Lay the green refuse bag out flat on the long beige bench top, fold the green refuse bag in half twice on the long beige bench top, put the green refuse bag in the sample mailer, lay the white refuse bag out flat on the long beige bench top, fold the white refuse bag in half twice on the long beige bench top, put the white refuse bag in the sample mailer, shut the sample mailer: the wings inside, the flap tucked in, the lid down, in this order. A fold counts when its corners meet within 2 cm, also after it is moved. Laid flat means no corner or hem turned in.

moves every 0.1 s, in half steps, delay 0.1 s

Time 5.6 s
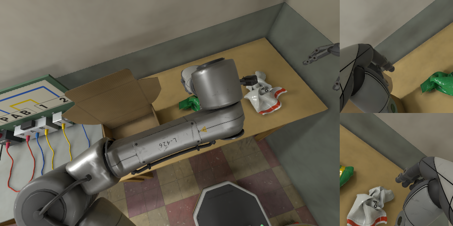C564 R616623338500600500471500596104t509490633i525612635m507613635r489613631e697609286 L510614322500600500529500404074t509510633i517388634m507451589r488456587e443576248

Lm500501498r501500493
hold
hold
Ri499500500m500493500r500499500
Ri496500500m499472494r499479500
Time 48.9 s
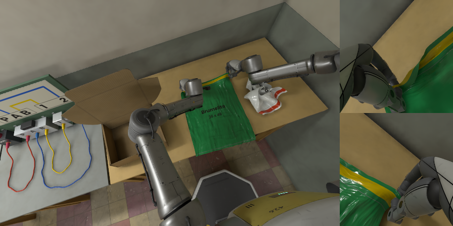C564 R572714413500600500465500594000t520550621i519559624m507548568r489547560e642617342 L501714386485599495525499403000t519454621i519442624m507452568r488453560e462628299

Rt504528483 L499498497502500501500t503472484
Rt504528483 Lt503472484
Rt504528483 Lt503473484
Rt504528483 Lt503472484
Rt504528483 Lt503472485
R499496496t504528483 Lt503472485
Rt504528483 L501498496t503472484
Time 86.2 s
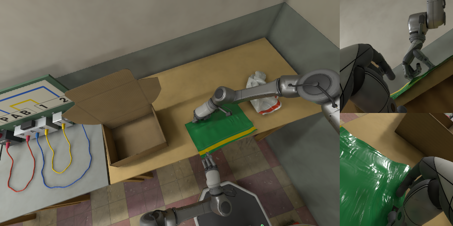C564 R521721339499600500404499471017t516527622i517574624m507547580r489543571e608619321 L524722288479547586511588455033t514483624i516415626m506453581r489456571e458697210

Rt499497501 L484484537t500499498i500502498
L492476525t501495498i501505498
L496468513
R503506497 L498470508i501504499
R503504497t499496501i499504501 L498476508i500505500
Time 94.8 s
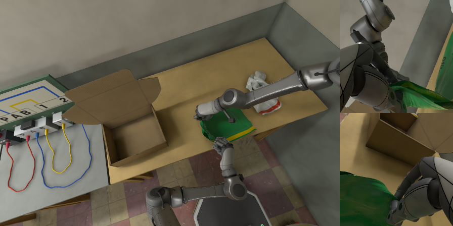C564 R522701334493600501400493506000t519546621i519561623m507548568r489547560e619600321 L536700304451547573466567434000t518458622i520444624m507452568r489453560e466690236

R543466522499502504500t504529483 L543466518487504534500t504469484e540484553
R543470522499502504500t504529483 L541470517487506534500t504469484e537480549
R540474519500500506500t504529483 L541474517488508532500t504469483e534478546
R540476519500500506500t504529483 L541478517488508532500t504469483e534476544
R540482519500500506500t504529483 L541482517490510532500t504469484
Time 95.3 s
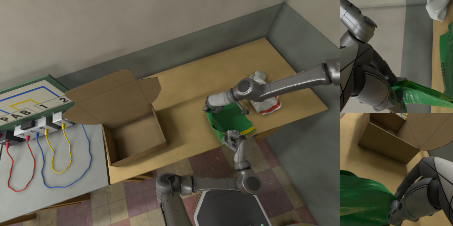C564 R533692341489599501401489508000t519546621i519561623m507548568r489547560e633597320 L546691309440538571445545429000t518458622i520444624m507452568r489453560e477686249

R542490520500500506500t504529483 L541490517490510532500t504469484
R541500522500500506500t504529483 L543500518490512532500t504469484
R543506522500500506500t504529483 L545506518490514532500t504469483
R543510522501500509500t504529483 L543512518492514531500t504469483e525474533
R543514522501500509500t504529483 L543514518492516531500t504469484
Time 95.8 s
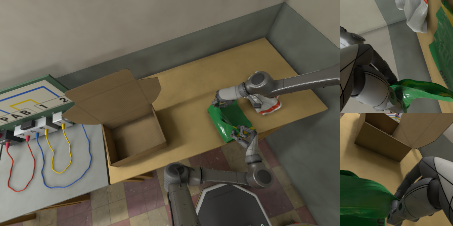C564 R544691347483598501402483508000t519546621i519561623m507548568r489547560e647601318 L558690315437526573429518432000t518458622i520444624m507452568r489453560e486680259

R543520522501500509500t504529483 L543518518492516531500t504469484
R541526522501500511500t504529483 L543526518493516529500t504469484
R542532520500500513500t504529483 L541534517495518530500t504469483
R542538520502500513500t504529483 L541538517497518530500t504469483
R538536518502500513500t504529484 L535536515496516526500t504469484e524480518
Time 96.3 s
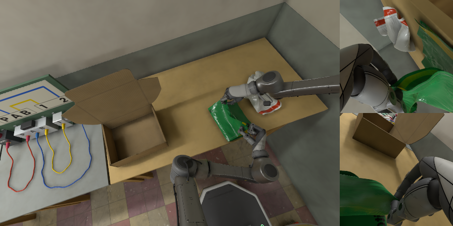C564 R556697353473596502404473508000t519546621i519561623m507548568r489547560e660615314 L570696320443513581418492443000t518458622i520444624m507452568r489453560e494675265

R529530513501502511500t504529484 L528528511496514520500t504469484
R518518508500502506500t504529483 L517516507498510512500t504469484
Rt504529483 L506506500t504469483
Rt504529483 Lt504469483
Rt504529483 L499498497t504469484
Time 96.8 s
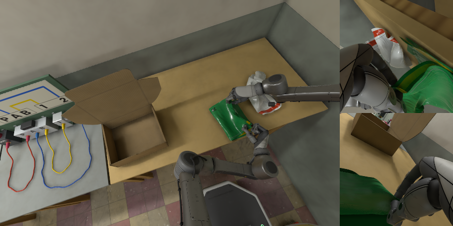C564 R563704357466594503406466508000t519546621i519561623m507548568r489547560e666626311 L577702324449505586416478451000t518458622i520444624m507452568r489453560e498672268

Rt504529483 Lt504469484
Rt504529483 Lt504469484
Rt504529483 Lt504469483
R496496499t504529483 Lt504469483
Rt504529483 Lt504469484
R497498497t504529483 Lt504469484
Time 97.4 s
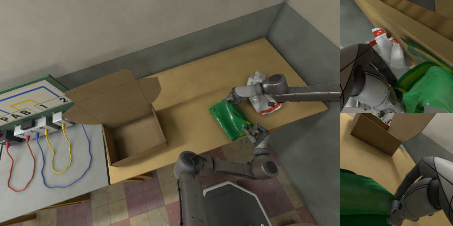C564 R562703357466594503406466508000t519546621i519561623m507548568r489547560e666626311 L577702324450505586415478452000t518458622i520444624m507452568r489453560e498672268

Rt504529483 Lt504469484
Rt504529483 Lt504469483
Rt504529483 Lt504469483
R495496496t504529483 L495496496t504469484
R480486490501502496500t504529483 L478484489502498492500t504469484
R462474482501504490500t504529483 L456470480505496483500t504469484
R440462472499506485500t504529483 L434458471508492475500t504469483e438500484
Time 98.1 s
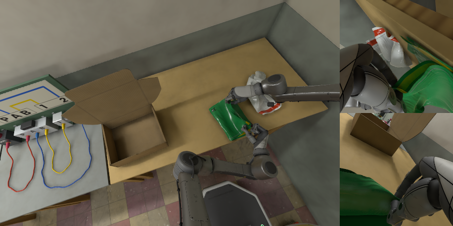C564 R561703357467594503406467509000t519546621i519561623m507548568r489547560e665625312 L575701323449506586415480451000t518458622i520444624m507452568r489453560e496672268

R424456468497506482500t504529483 L419454466508490469500t504469483e425502478
R417462463497504482500t504529483 L412460461509488465500t504469484e420506468
R421474464499502485500t504529483 L412472461508488467500t504469484e422510461
R436488471499502489500t504529483 L427488466505490477500t504469484e436508463
R458504480t504529483 L450504478504494489500t504469483
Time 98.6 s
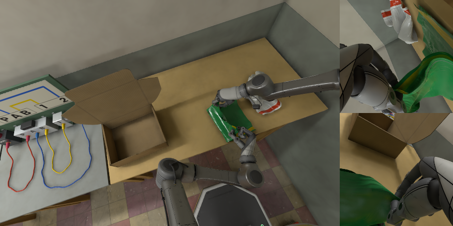C564 R542694349481598502403481513000t519546621i519561623m507548568r489547560e647606319 L555692314446516582417507444000t518458622i520444624m507452568r489453560e476673260

R492520493501500503500t504529483 L489522494502502507500t504469483
R519530506501500509500t504529483 L521536507499508523500t504469484
R539538515502500513500t504529483 L542540513499510531500t504469484
R545540516503500516500t504529483 L547542517497512535500t504469484e542490528
R550538516503500518500t504529483 L549540518497512537500t504469483e545486531
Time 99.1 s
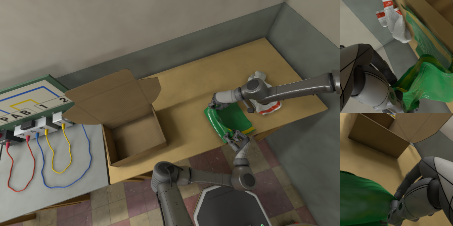C564 R541700348478598503403478513000t519546621i519561623m507548568r489547560e647614319 L553698314447511584416500446000t518458622i520444624m507452568r489453560e475674259

R551534518503500518500t504529483 L549534518497514537500t504469483e545488529
R555532519503500518500t504529483 L549532518499512535500t504469484e547490525
R551530518501500515500t504529483 L545530518500512534500t504469484e547490523
R541526515502500513500t504529483 L538524514500510527500t504469484e538490518
R529518509501500509500t504529483 L527516508498508520500t504469483
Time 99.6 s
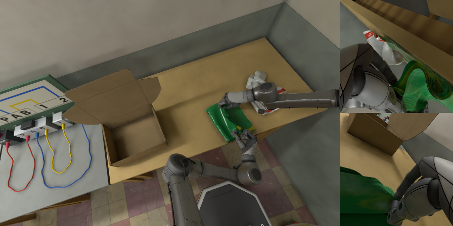C564 R554709354464593505408463512000t519546621i519561623m507548568r489547560e664636311 L566707320455494589415470456000t518458622i520444624m507452568r489453560e488672266

R513508504t504529483 L511508504t504469483
R503500499t504529483 L503500499t504469484
Rt504529483 Lt504469484
Rt504529483 L499498497t504469484
Rt504529483 Lt504469483
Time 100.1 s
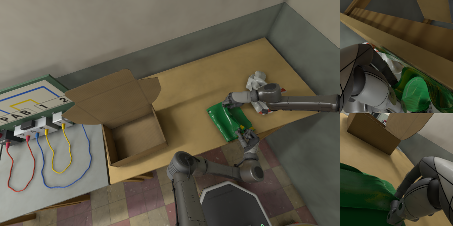C564 R558712355460592505409460512000t519546621i519561623m507548568r489547560e666641308 L570709321459491591417462459000t518458622i520444624m507452568r489453560e492671268

Rt504529483 Lt504469483
Rt504529483 Lt504469483
R503498499501500503500t504529483 L501498496501502504500t504469484
R513500500501500504500t504529483 L504500495502506513500t504469484
R521502500502500507500t504529483 L506500494502508520500t504469484
R525504500502500507500t504529483 L506502494502508521500t504469483
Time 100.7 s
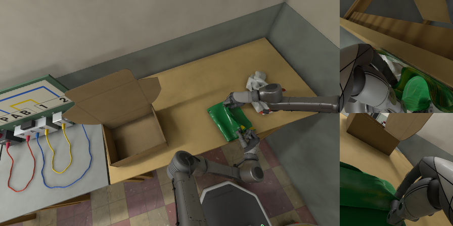C564 R560712356458591506410458512000t519546621i519561623m507548568r489547560e668642307 L571710321462488592418458461000t518458622i520444624m507452568r489453560e492670268

R519502500t504529483 L508500494503506518500t503474487i506525481m500500501r500500501
R509500499499500504500t504529483 L506498495501504509500t500491495i502508492m500500504r500502505
R501498498499500502500t504529483 L504498499t498508500i498489499m500501509r500503508
Rt504529483 L504498499499500497500t498514501i498483500m500501510r500500507
R499498496t504529483 L504496499499500496500t497517502i497481501r500501506
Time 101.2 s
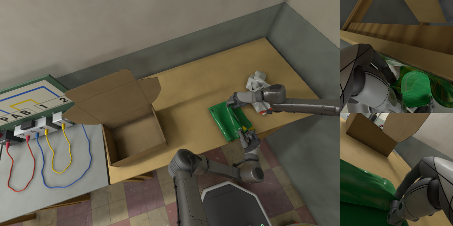C564 R563713356455589506412455512000t519546621i519561623m507548568r489547560e671645304 L573710321467484593421450464000t518461621i519439622m507453575r489456566e494669270

Rt504529483 L504496499t499509501i499491501
Rt504529483 L504496499501500498500t500502500i500498500m499500502
Rt504529483 L504496499501500496500
Rt504529483 L504496499499500496500i500501500m500500501
Rt504529483 L504498501
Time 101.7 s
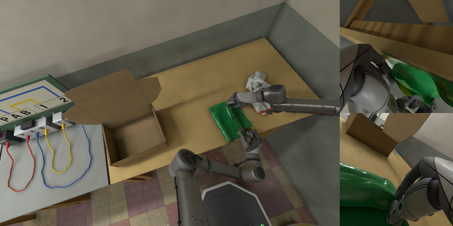C564 R563713356455589506412455512000t519546621i519561623m507548568r489547560e671645304 L575709321467485593420453464017t516473622i518425623m506453580r489457571e494669270

Rt504529483 L506498502499500496500
Rt504529483 L510498503501500492500
Rt504529483 L520500504500500487500e516502501
Rt504529483 L531504508499500485500
Rt504529483 L538506512498500480500
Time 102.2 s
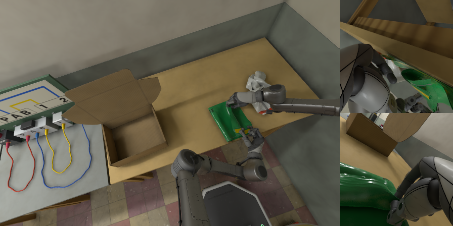C564 R563713356455589506412455512000t519546621i519561623m507548568r489547560e671645304 L578710322466488593417458464017t516472622i517426624m507453580r489457571e497670270

Rt504529483 L540508513497500478500
Rt504529483 L538510512496502480500
Rt504529483 L538512512497502482500
Rt504529483 L537512510498502480500
Rt504529483 L533508502498500480500e527510494
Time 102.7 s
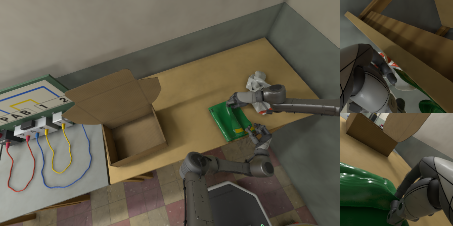C564 R563713356455589506412455512000t519546621i519561623m507548568r489547560e671645304 L589713326464497593410473465017t516472622i517426624m507453580r489457571e505674267

Rt504529483 L524494484497500476500e512508495
Rt504529483 L512476462496500472500t500501500e492510491
Rt504529483 L497468449498500468500t499504500i499496500
Rt504529483 L485472449499496464500t499507500i499493500
Rt504529483 L478484455499492462500t498510502i499490502
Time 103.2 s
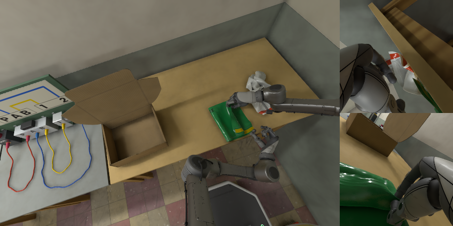C564 R563713356455589506412455512000t519546621i519561623m507548568r489547560e671645304 L593710319465509593407495465020t516475622i517424624m507453580r489457571e506678265

Rt504529483 L476494463499492462500t498511506i500490506
Rt504529483 L474502469499490462500t498511508i500491508e481528473
Rt504529483 L474504471501488463500t499506505i500494505
Rt504529483 L474504471501488463500t499506503
Rt504529483 L474504471501490463500t500501500
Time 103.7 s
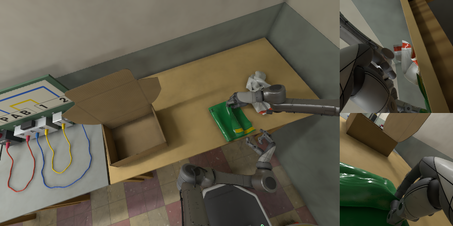C564 R563713356455589506412455512000t519546621i519561623m507548568r489547560e671645304 L587710310462523590414527457042t512489630i516409632m507453580r489457571e500686257

Rt504529483 L474504471501490463500
Rt504529483 L471504472499490464500
Rt504529483 L473502473499490464500t500499500e484522470
Rt504529483 L474504471501490463500e484520470
Rt504529483 L472506470501492463500e481518469
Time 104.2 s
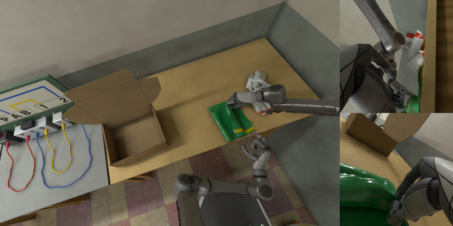C564 R563713356455589506412455512000t519546621i519561623m507548568r489547560e671645304 L580712303465537586433554449042t512489630i516409632m507453580r489457571e494693248

Rt504529483 L472506470502496461500
Rt504529483 L470506469504498461500
Rt504529483 L470508469506500462500
Rt504529483 L470508469505500464500
Rt504529483 L472508470503500463500e473508473
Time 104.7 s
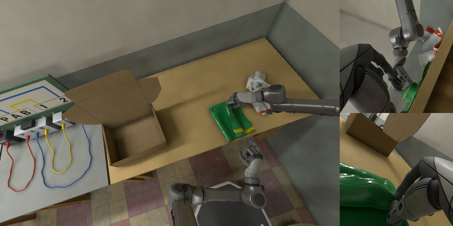C564 R563713356455589506412455512000t519546621i519561623m507548568r489547560e671645304 L573715295478546586458575450042t512489630i516409632m507453580r489457571e487698238

Rt504529483 L475506473502500467500e478506478
Rt504529483 L479506479502498473500e483506480
Rt504529483 L488504486503498484500
Rt504529483 L494502494502500494500
Rt504529483
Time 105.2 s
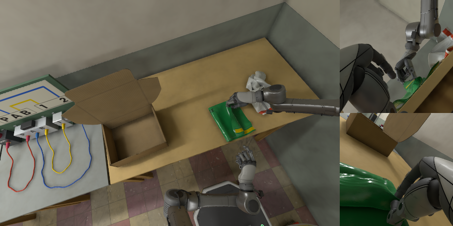C564 R563713356455589506412455512000t519546621i519561623m507548568r489547560e671645304 L568717290489548587477584451042t512489630i516409632m507453580r489457571e482700232

Rt504529483
Rt504529483
Rt504529483
Rt504529483
Rt504529483
Rt504529483
Rt504529483
Rt504529483
Rt504529483
Rt504529483 L498498499499498497500t501498498i500502498
Rt504529483 L501496509493496496500t501495494i500506494
Rt504529483 L507494519486494491500t502492492i500509492
Rt504529483 L511494531477490486500t501495495i500505495
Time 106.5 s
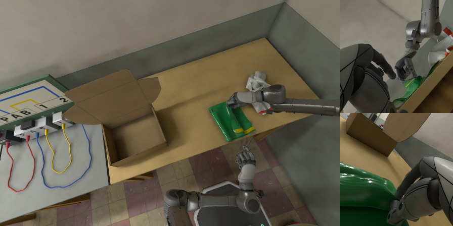C564 R563713356455589506412455512000t519546621i519561623m507548568r489547560e671645304 L568716291489550586478583449037t513486628i516412629m507453580r489457571e482700232

Rt504529483 L513492540471486485500i500504498
Rt504529483 L514490542470486482500t500499499i500504499e537506510
Rt504529483 L513490544470486482500i500503500e540504513
Rt504529483 L513490544470484482500t500498500e544504512
Rt504529483 L513492544470484482500t501496500e546502513
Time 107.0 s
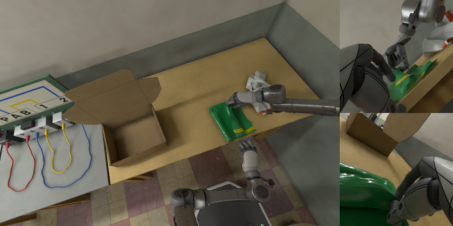C564 R563713356455589506412455512000t519546621i519561623m507548568r489547560e671645304 L572716301488571569496569428028t515481622i517421623m507453580r489457571e490702233

Rt504529483 L512494542474486483500t500494499i501507498m500500499r500500499
Rt504529483 L508496540477490486500t500501500i500500499m499500500r500500501
Rt504529483 L502498539486494491500t500499500i500500499m499500500r500500501
Rt504529483 L499500535493496496500t500500501i500497501m500500501
Rt504529483 L497502530t500499500i500499501m501500500
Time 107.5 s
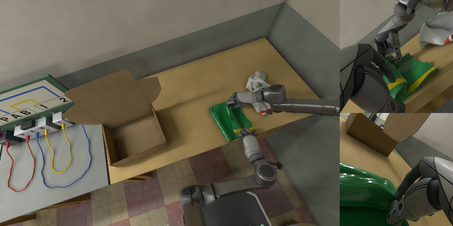C564 R563713356455589506412455512000t519546621i519561623m507548568r489547560e671645304 L575716312492586550513551415024t515478622i517423623m506453580r489457571e500702236

Rt504529483 L495502528
Rt504529483 L492500525
Rt504529483 L493496521e495488517
Rt504529483 L492496518
Rt504529483 L494494519
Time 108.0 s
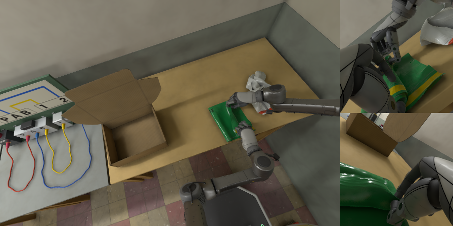C564 R563713356455589506412455512000t519546621i519561623m507548568r489547560e671645304 L574717320492587549514550414023t515477622i517422624m507453580r489457572e501700239

Rt504529483 L495488517
Rt504529483 L494482513
Rt504529483 L498476508
Rt504529483 L500472506
Rt504529483 L508474507
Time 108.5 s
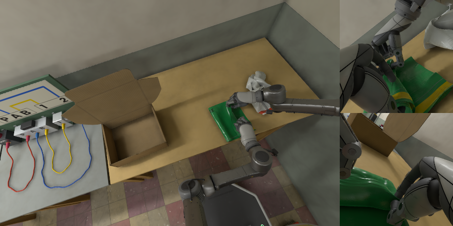C564 R563713356455589506412455512000t519546621i519561623m507548568r489547560e671645304 L573713325492587549514550414023t515477622i517422624m507453580r489457572e501698242

Rt504529483 L514480509
Rt504529483 L520488509e519490519
Rt504529483 L525496508
Rt504529483 L527504508
Rt504529483 L527508507
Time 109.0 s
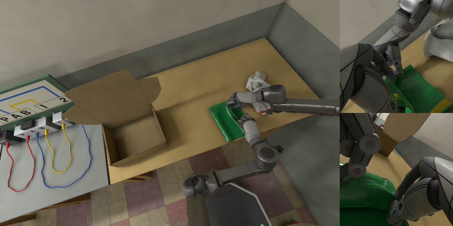C564 R563713356455589506412455512000t519546621i519561623m507548568r489547560e671645304 L577710327492587549514550414023t515477622i517422624m507453580r489457572e505696246

Rt504529483 L526512504e515484519
Rt504529483 L522516503e505476529
Rt504529483 L518518502e505480525
Rt504529483 L515518500e507486517
Rt504529483 L509512499e504488514
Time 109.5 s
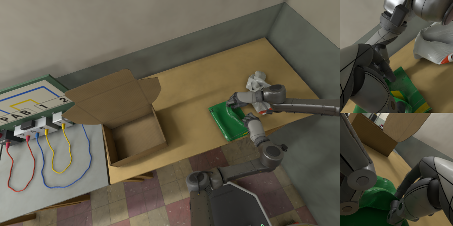C564 R563713356455589506412455512000t519546621i519561623m507548568r489547560e671645304 L584714329492587549514550415023t515477622i517422624m507453580r489457572e509693250

Rt504529483 L505506497e500488515
R499498497t504529483 L501494496e496486518
Rt504529483 L503482490e496482520
Rt504529483 L505474470e495484517
Rt504529483 L506472449e497496503
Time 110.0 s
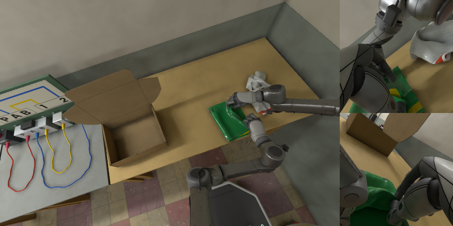C564 R563713356455589506412455512000t519546621i519561623m507548568r489547560e671645304 L586714329492587549514550415023t515477622i517422624m507453580r489457572e509689254

Rt504529483 L505480426502502501500e499522477
Rt504529483 L503490413505502504500t500502500i500498500
Rt504529483 L492500418514506509500t499506501i499494501
Rt504529483 L482506431521510513500t498509505i499491505
Rt504529483 L471514445526512517500t498510508i500491507
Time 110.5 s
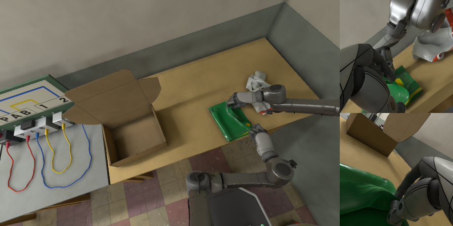C564 R563713356455589506412455512000t519546621i519561623m507548568r489547560e671645304 L586710311491584554510555417027t515479622i517419624m507453580r489457572e507693249

Rt504529483 L469516452528514517500t498508506i500493506e453498496
Rt504529483 L468518454530514518500t499503503i500497503e453502489
Rt504529483 L468518454532514519500e454512473
Rt504529483 L466518456532514519500e453516464
Rt504529483 L467518458531514516500e453514462
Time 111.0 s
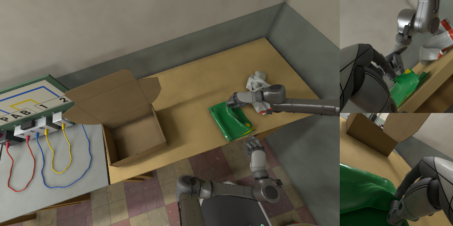C564 R563713356455589506412455512000t519546621i519561623m507548568r489547560e671645304 L579714299488565575491575434042t512489630i516409632m507453580r489457572e495695245

Rt504529483 L473516466523512514500e464508476
Rt504529483 L481512475516508509500
Rt504529483 L490504486509504505500
Rt504529483 L497500495503502503500
Rt504529483
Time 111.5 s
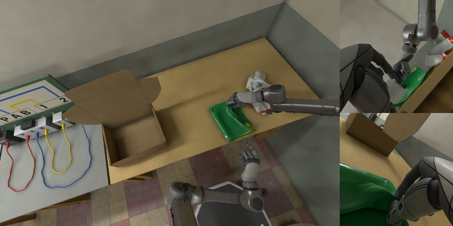C564 R563713356455589506412455512000t519546621i519561623m507548568r489547560e671645304 L573717292489548587478584450042t512489630i516409632m507453580r489457572e487697240

Rt504529483
Rt504529483
R501498498t504529483
R508500501501500504500t504529483
R517504505501500509500t504528484i506472482
R523506507501500509500t501516491i503482489m500499503r500498503
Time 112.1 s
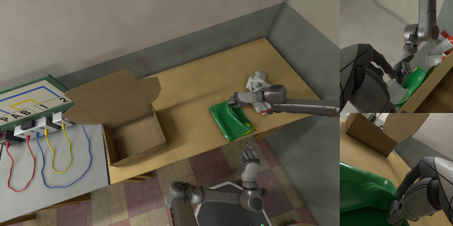C564 R565713356453588506413453512000t519546621i519561623m507548568r489547560e671646304 L573717292489548587476584451042t512489630i516409632m507453580r489457572e487697240

R522504505502500507500t498495499i500500498m500499506r500497507
R516500503t497482501i498513501m500498509r500497510
R508500501t497480501i497515501m500499508r500498507
R506498502m499500506r500500504
R504498501t499495500i499504500
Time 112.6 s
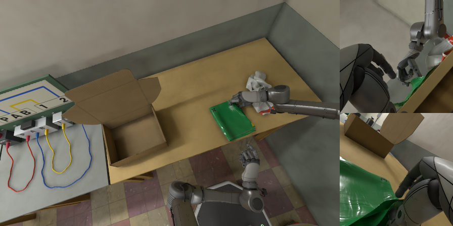C564 R569714358450586507415449511015t516529622i518574623m507546578r489543570e674649301 L573717292489548587476584451042t512489630i516409632m507453580r489457572e487697240

R506496502501500498500m500501501
R504496499499500497500i500499500
R504496499
R504496499501500498500
R506496500
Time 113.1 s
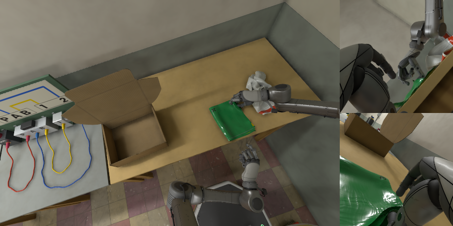C564 R570714359451587506414450512019t516526622i517575623m507547580r489544571e674648301 L573717292489548587476584451042t512489630i516409632m507453580r489457572e487697240

R506498500499500496500
R510500501499500489500
R513502504499500483500
R517504505496500473500
R521506507494500467500
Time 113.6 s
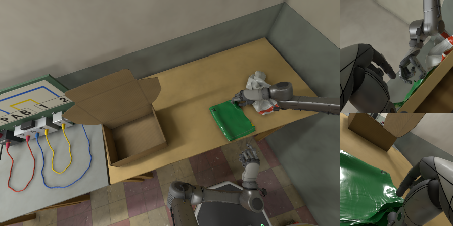C564 R573715360457590506411457512019t516526622i517575623m507547580r489544571e674643303 L573717292489548587476584451042t512489630i516409632m507453580r489457572e487697240

R522508509495500463500
R520510509495500463500
R515508505496500467500
R512502502498498474500
R505490491499492483500
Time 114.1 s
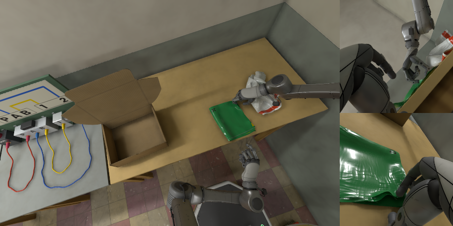C564 R580718362488599501402488513018t516526622i517575623m507547580r489544571e665625312 L573717292489548587477584451042t512489630i516409632m507453580r489457572e487697240

R500472481499486489500
R498452468501476492500
R498440461501470492500
R495446463499472491500
R496458473498478493500
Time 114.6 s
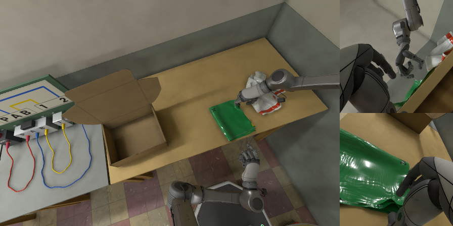C564 R581709356498600501400498495018t516526622i517575623m507547580r489544571e662612314 L573717292489548587476584451042t512489630i516409632m507453580r489457572e487697240

R497476484
hold
hold
hold
R499498497
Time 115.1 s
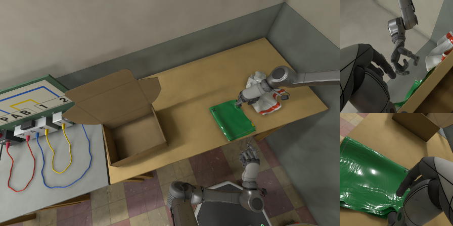C564 R581705353500600500401500488018t516526622i517575623m507547580r489544571e660606314 L573717292489548587476584451042t512489630i516409632m507453580r489457572e487697240

hold
R494504492500496500500
R483518482500492500500
R472536470500486500500
R465548464502484501500
R467550466501484503500
R479544474499490502500
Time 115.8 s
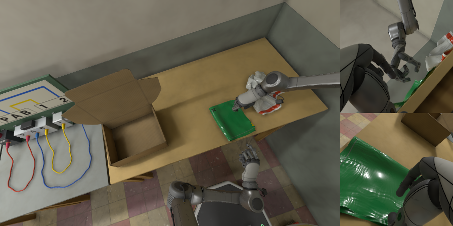C564 R576712348500600500402500479018t516526622i517575623m507547580r489544571e657612316 L573717292489548587477584451042t512489630i516409632m507453580r489457572e487697240

R490534486500496500500
R495520494500498500500
R499512497
R499504496500502500500
R500500494
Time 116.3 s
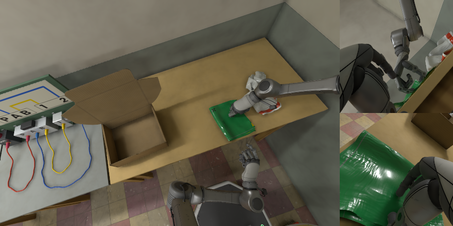C564 R573720345499600500403499474018t516526622i517575623m507547580r489544571e654619317 L573717292489548587476584451042t512489630i516409632m507453580r489457572e487697240

R501500492502506501500
R501500490502508501500
R502498488500506500500
R503498490500506500500i500501501
R502498494
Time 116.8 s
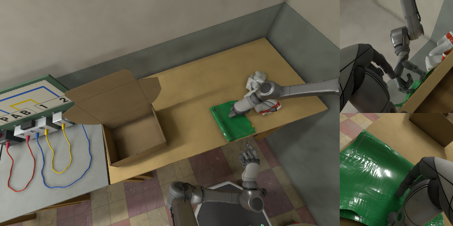C564 R573720343499600500402499478018t516526622i517574623m507547580r489544571e656618316 L573717292489548587476584451042t512489630i516409632m507453580r489457572e487697240

R500494494
R499482496
R496470501
R488458513
R476454528500498500500i500499499
